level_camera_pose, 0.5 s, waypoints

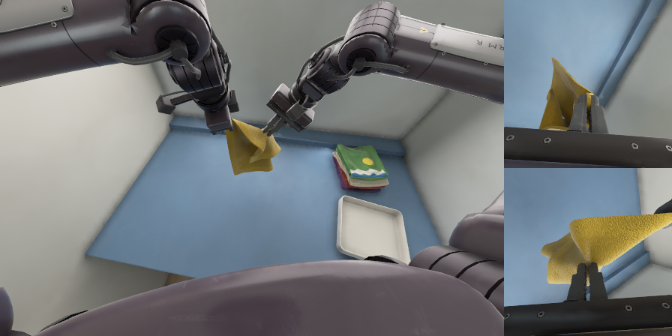R 49 332 382, -50 85 14, -79 -52 33, 4. L -71 292 362, 4 89 46, -20 -45 87, 3. Base. Camera 689, 0 81 59, 100 0 0
R512583345450585514421448533004 L482573340504589546480455587003 B500500500

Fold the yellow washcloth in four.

R512582345449585514422447534005 L482571341503589545484456589004
